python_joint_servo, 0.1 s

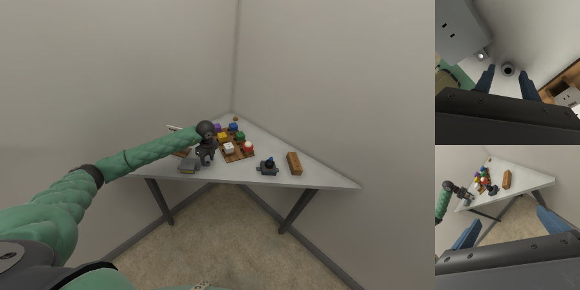R joints -24 32 58 133 -82 87 -6, 419 -552 1107, 65 56 -51, 36 -82 -44, 110. L joints 44 41 -57 111 -121 100 112, 687 180 881, 0 0 -100, 82 -57 0, 48. Torso joints 762. Base. Camera 139 14 1527, 72 15 -68, 20 -98 0
right.servo_j([-0.424, 0.556, 1.006, 2.327, -1.438, 1.524, -0.110])
right.gripper.move(0.110)
left.servo_j([0.774, 0.721, -0.988, 1.932, -2.112, 1.751, 1.955])
left.gripper.move(0.048)
torso.move(0.762)
base.move(0.000, 0.000, 0.000)

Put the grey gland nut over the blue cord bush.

left.servo_j([0.769, 0.720, -0.992, 1.928, -2.118, 1.744, 1.952])
